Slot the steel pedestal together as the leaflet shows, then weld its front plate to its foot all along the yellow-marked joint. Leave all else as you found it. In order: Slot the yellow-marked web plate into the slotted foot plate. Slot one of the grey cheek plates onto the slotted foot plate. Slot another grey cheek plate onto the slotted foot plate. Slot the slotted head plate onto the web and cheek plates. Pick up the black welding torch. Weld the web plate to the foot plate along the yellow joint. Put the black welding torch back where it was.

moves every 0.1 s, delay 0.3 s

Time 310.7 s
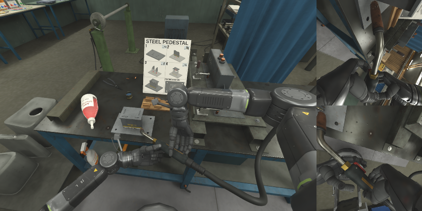C545 R516621311476553419550579536031t515523625i519569625m503569625r487569621l472564609e588567321 L507626319584446501450422463069t515495624i524412625m507411625r490460566l479461559e406625250 E492542

R499506507 L500509506m500501500
R499505506 L500507505t500502500i500499500
R498503505 L500506504
R498502505
hold
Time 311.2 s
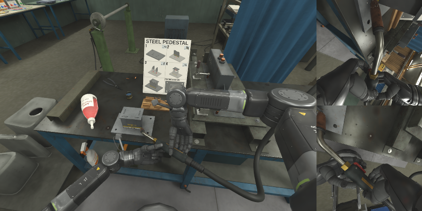C545 R516624313477554419550578538031t514523625i519569625m503569625r487569621l472564609e587568321 L507629322584445501450422463058t515490625i523417625m507416625r490460566l479461559e409626251 E492542

L499503502
R498500503500501499500
hold
hold
hold
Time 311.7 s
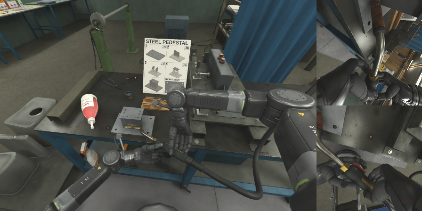C545 R516625314477554419550578538031t513523625i519568625m503569625r487569621l472565609e586568321 L507629322584445501450422463059t515490624i523416625m507416625r490460566l479461559e409627252 E492542

R499500502500502500500 L500503501
R501500502 L501502501
R502500502 L503502500500499501500
R503500502 L503502500500498501500t500499500
R502500503 L502502500500498501500
R501500503 L501502500
